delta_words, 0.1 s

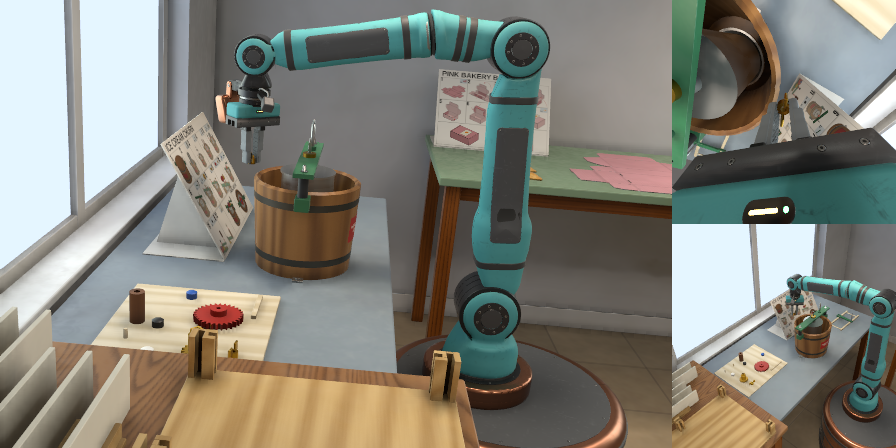R -157 396 1632, 0 100 0, -78 0 -62, 16. Base. Camera 645, 2 31 95, 100 -8 0

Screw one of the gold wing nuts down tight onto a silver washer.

R right 39 up 22 away 62 cw 8 close 16
